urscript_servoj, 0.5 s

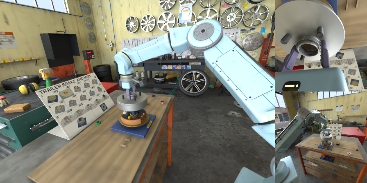R joints 18 44 46 74 -57 88 -26, 650 66 197, 0 0 -100, -48 88 0, 57. Torso joints 503. Base. Camera 137 382 451, 76 -55 -36, -61 -79 -8
servoj([0.3142, 0.7744, 0.8043, 1.2954, -1.0024, 1.5389, -0.4596])
rq_move(54)
set_torso([0.503])
set_base([0.000, 0.000, 0.0000])

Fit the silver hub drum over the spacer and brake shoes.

servoj([0.3159, 0.7848, 0.7968, 1.3360, -1.0010, 1.4805, -0.4167])
rq_move(97)
set_base([0.000, 0.000, 0.0002])
